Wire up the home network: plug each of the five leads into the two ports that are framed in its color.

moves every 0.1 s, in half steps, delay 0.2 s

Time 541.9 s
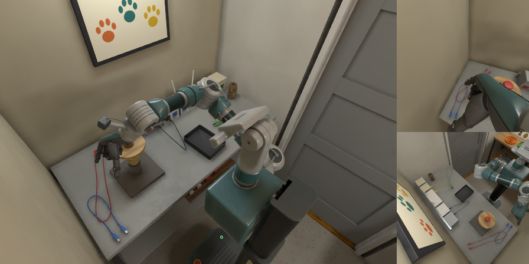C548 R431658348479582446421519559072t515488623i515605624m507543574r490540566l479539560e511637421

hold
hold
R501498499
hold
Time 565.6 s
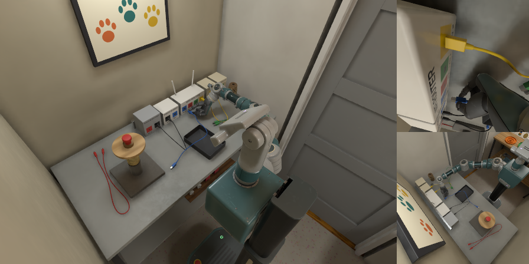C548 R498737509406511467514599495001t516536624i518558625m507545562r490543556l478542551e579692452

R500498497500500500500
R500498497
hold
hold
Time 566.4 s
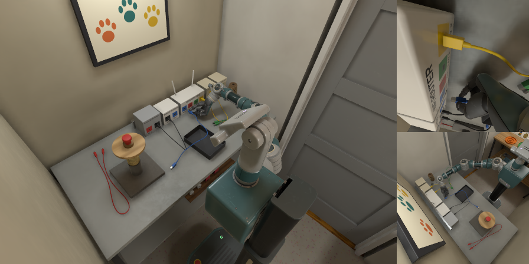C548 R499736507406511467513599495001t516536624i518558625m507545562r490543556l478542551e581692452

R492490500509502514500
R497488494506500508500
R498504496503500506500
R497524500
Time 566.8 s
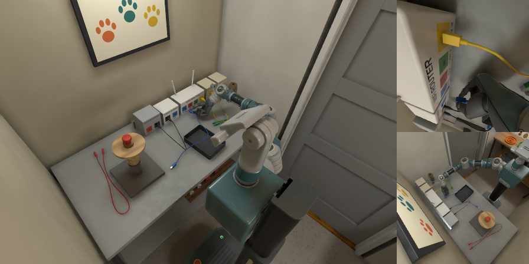C548 R499733507405504469504600502001t516536624i518558625m507545562r490543556l478542551e588693451

R496524502
Rt502518493m500500501
hold
hold
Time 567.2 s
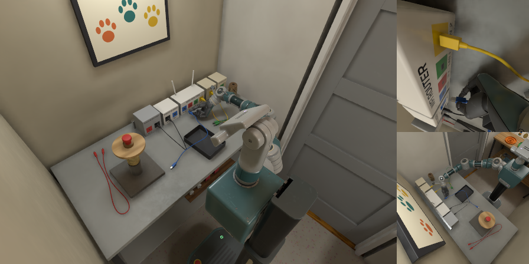C548 R498737507405503469502600502001t516536624i518558625m507545562r490543556l478542551e587695451

R500498497
hold
R496498499498500496500
R492496503492500490500
R488496505488500486500
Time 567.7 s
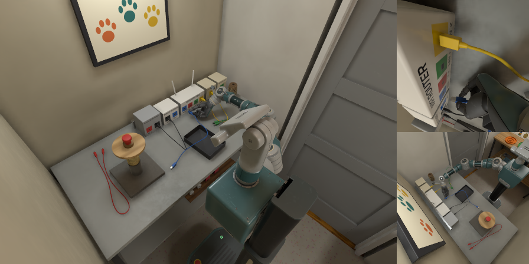C548 R498737507405503469502600502000t517536624i518558625m507545563r490543556l478542551e586695451

R486498506486500485500
R486496506485500484500
R486496506485500484500
R488496505489498488500
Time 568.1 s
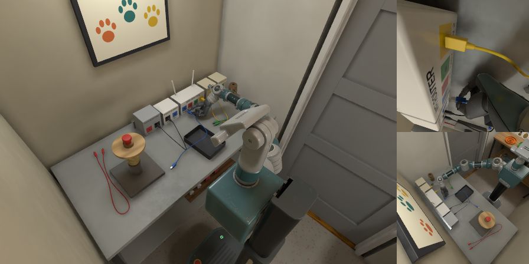C548 R496737509405509469511599495000t517536624i518558625m507545563r490543556l478542551e579693452

R492498503
R493498502
R496498502
R494496500
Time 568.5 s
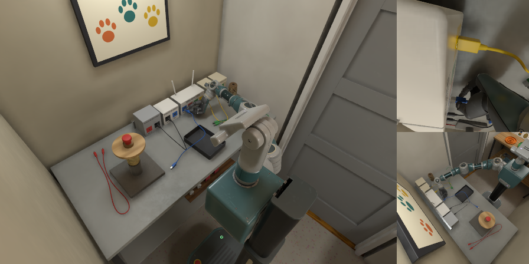C548 R494737511406514467519597487000t517536624i518558625m507545563r490543556l478542551e567691453

R494498500
R496498499
Rt503521491i502479490
Rt504525489i503475488
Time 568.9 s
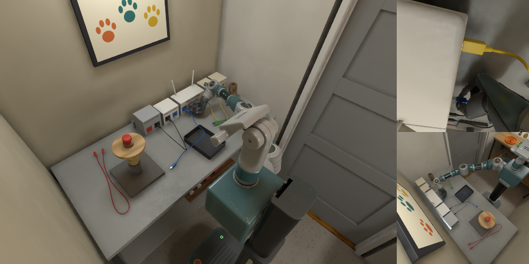C548 R493737512407514467519597487000t516536624i518558625m507545563r490543556l478542551e562690453

Rt505528487i503471485
Rt505531485i502467482
Rt506529486i505469484
Rt506524489i505475488m500500499
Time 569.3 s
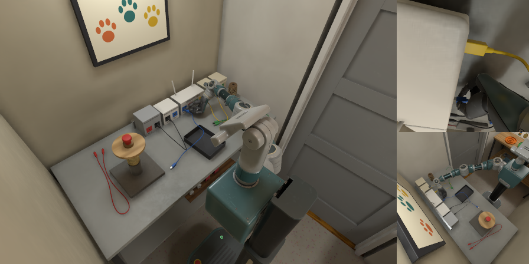C548 R493737513406514467519597487000t515537623i518558625m507545563r490543556l478542551e560690453

Rt506528487i505473486
R498498496t507532484i507469483
R497498497t507535481i507466480
R493498499500504500500t508537479i508464478m500500501
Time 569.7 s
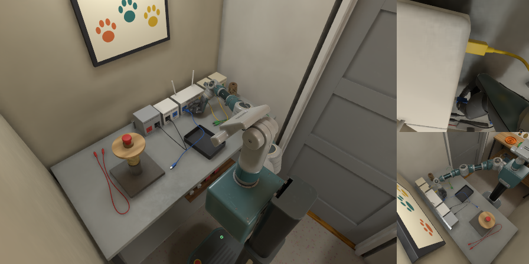C548 R492737513406514467519597487000t515537624i516558625m507545562r490543556l478542551e560690453

R494500497500512500500
R500498494500520500500t508536480
R501498493501526501500
R501498493501530501500
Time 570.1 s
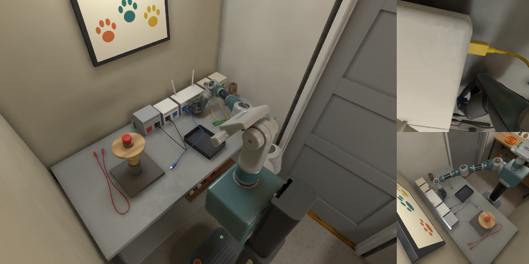C548 R492737514405514471519597486000t514537623i516558625m507545563r490543556l478542551e562691453

R501498493501534501500e576494493
R501498493500536500500
R503496494500538500500
R503498494501538501500
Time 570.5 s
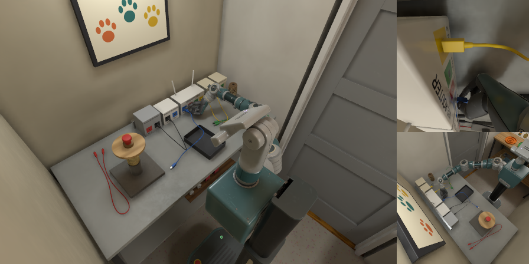C548 R492737513402513488515598484000t514537623i516558625m507545563r490543556l478542551e581691452

R504498496501532501500
R504498498501520501500
hold
hold
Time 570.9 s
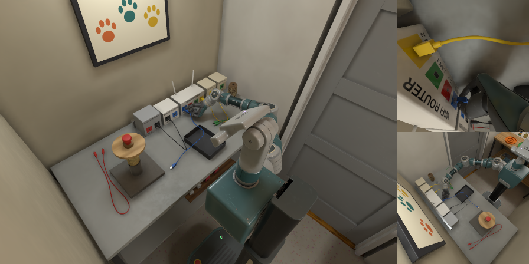C548 R491737513402513514510598482000t514537623i516558625m507545563r490543556l478542551e591689451

Rt510537478i509463477
R503496503500496500500t510540476i509461475
R503496506500490500500i509460474
R502498507500486500500
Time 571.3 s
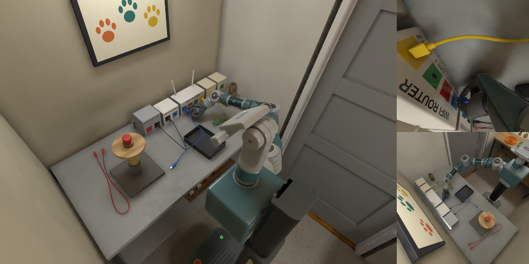C548 R491737513403512519509598482000t514537623i516558625m507545563r490543556l478542551e592689450

R502498507500486500500
R500498508501490501500
R496496510
R496496510
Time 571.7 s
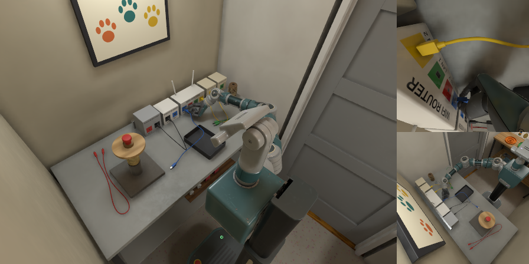C548 R491737513401513509511598482000t514538623i516558625m507545563r490543556l478542551e589690451

R492496512
R491496513t512537477i510458473
R491496513
R489496515
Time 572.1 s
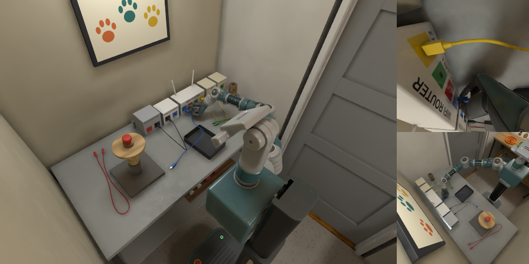C548 R491737514401512507511598482000t512540622i516559625m507545563r490543556l478542551e587690451

R487496515
R485496516t510537477i510456472
R484498518
R481498518
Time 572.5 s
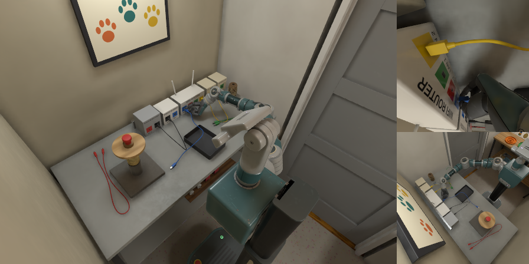C548 R491737515401513507511598482000t510541621i515560625m507545563r490543556l478542551e585691452

R481498515t513535479
R496500499501502501500
hold
R494502500503500500500
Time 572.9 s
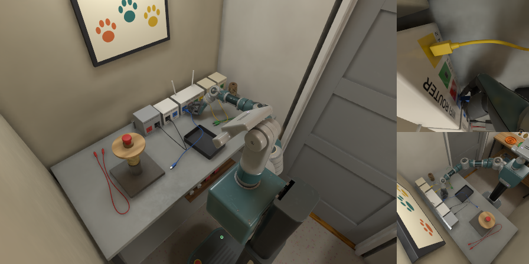C548 R491736516401513506511598481000t507543620i515562626m507545563r490543556l478542551e583691452

hold
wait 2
R490502496t513531483i509458476r500499501l500500501
R488504495t510515494i505474488m500498503r500499502l500500503
R488504495t508495502i501494498m499497507r500499505l501498506
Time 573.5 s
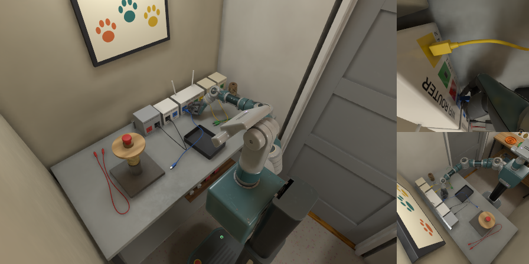C548 R491736515401513506511598482000t507543620i515561626m507545563r490543556l478542551e584690452

R488504495t507488503i499503500m499499510r500498506l501498507
Rt508488503i499505500r500499504
R494498495501502501500t508490503l501499503
R498498490507508501500t509490503m500501502r500500502l500500501
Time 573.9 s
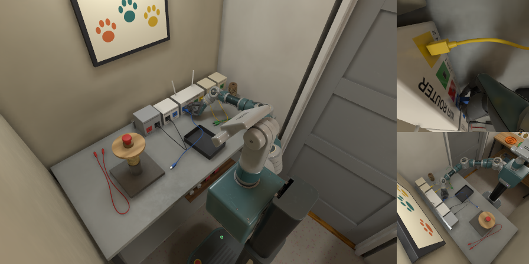C548 R490737515401513507511598482000t510537622i516560625m507542568r490542559l478540555e585691452

R505498486513514504500t509489503i500500501l500500501
R510498480514518505500i500499500r500500502l500500501
R514498478516520503500t506492502i500499500r500500502
R516500477516518503500t501498501r500500503
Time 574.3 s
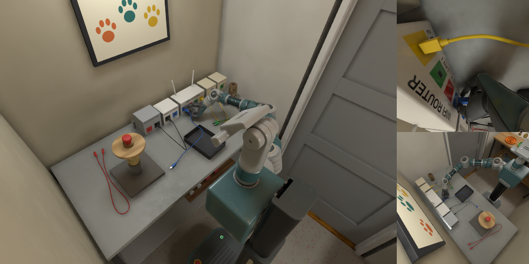C548 R490737513401511512509599486008t515531624i515565625m506544574r490541564l478539559e590690451

R516500477516518503500t497504499r500499503
R516502477514518505500t495506499r500499501
R514500478514516505500
R508498485510510504500r500500499
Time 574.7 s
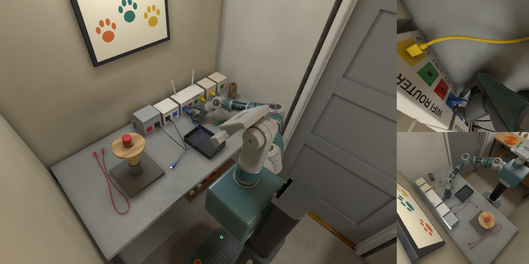C548 R493737510404506526505600497014t519525626i515564625m506544574r490541567l479539560e600688448

hold
R498500496
hold
hold
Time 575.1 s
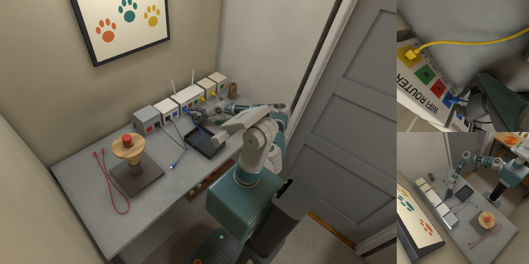C548 R496737507406501534502600504010t515529625i515564625m506544574r490540566l479539560e604686446

hold
R501498496
R503498494
hold
hold
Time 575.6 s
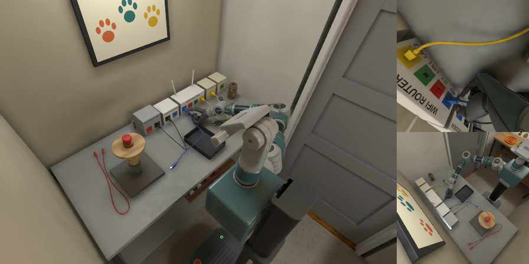C548 R496737507406501534502600504010t515529625i515564625m506544574r490540566l479539560e604686446

R500500497
hold
hold
R496500496
R493500496t500506500i501495500
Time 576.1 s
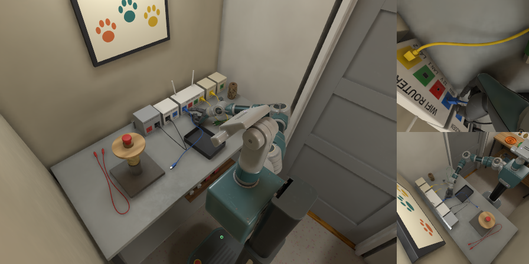C548 R496738507406501534502600504010t515529625i515564625m506544574r490540566l479539560e604686446

hold
Rt500506500i501495500
Rt500506500i500495500
Rt500506499i500495500
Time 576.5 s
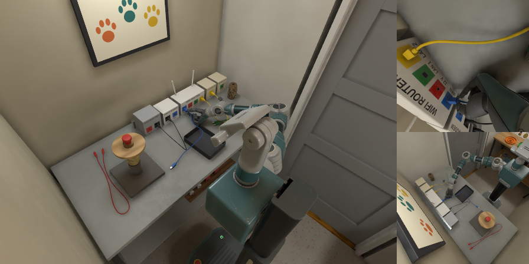C548 R495738507406501534502600504003t515534625i516560625m506544574r490540566l479539560e603686447

Rt500501499i500495500
Ri501495500
Rt500507498i501495498
Rt501515496i502488495m500500498r500500497l500500498
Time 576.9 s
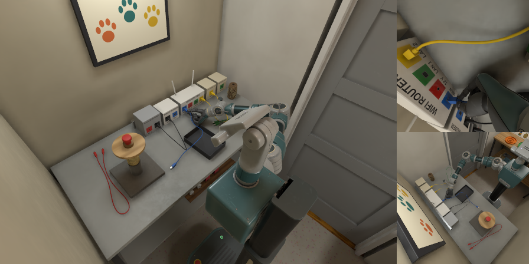C548 R495738507406501534502600504000t515536625i516555626m506544574r490540566l479539560e604686447

Rt502523492i503481491m500500497l501500497
Rt502524491i504479490m500500497r500500497
Rm500500497r500500497l501501497
Rt502519493i501483492m500500497r500500497
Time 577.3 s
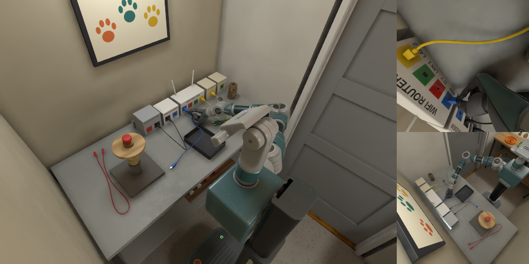C548 R495738507406501534502600504000t515539624i518554626m506544572r490540564l479539558e604686447

Rt501513496i501489496m500500497r500500497l500500498
Rt502511497i501491497m500500497r500500497l500500498
Rt501512496i500490496m500500497l500500498
R496498499m500500497r500501497l500501498
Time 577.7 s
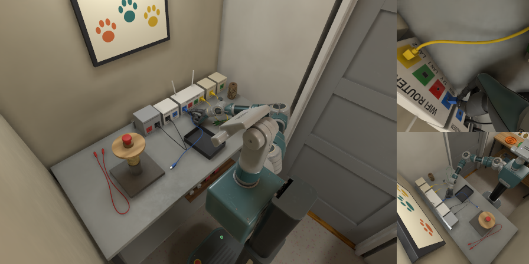C548 R495738507406501534502600504000t515538625i517554626m506544568r490540560l479540555e604686447

R494496500m500500497l500501498
R494496500t502514496i502488496m500500497
R493496502t502516495i502486495m500501498r499501499l500501499
R493496505t503518493i503483493l500501499
R492496506t503521492i503481492r500501499
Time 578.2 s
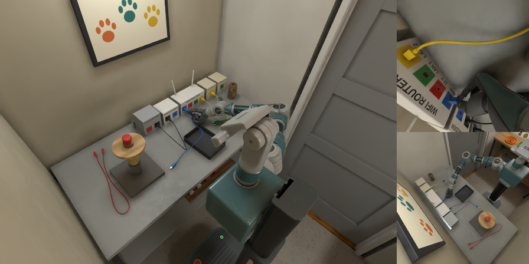C548 R495738508406501534502600503000t514538625i517554625m506544565r490541557l478541552e603686447

R492496509t504522491i503479490r500502499
R491494510t505524490i502478489
R489494509
R488494511
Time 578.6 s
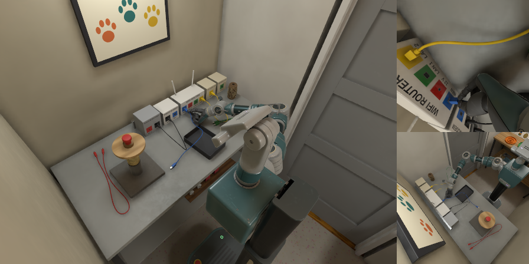C548 R495738508406501534502600503000t511540624i518552625m506545563r490542556l478542551e603686447

R486494512i504479490
R488492513
hold
hold
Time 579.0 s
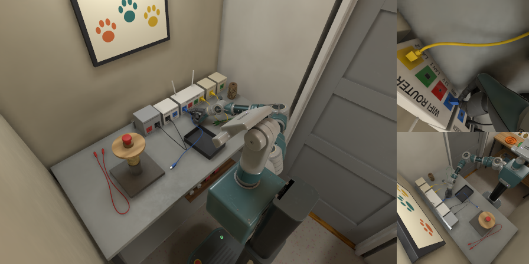C548 R495738509406502534503600503000t510540624i517552625m506545563r490543556l478542551e602687447

R484490515
R480486519
hold
hold
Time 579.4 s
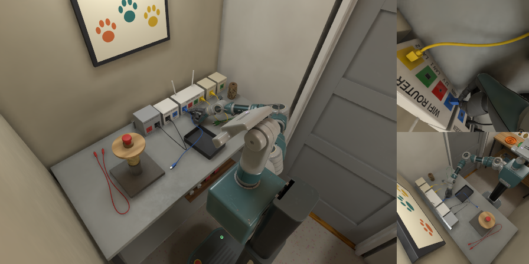C548 R495738509406502533503600502000t509540624i517552625m506545563r490543556l478542551e602687447

hold
hold
R488494508t507520492i503481491r500500501
R492498503t506507497i501494497m500499505r500498503l500500502
R494498503t505492500i499509500m500499509r500499505l501497505
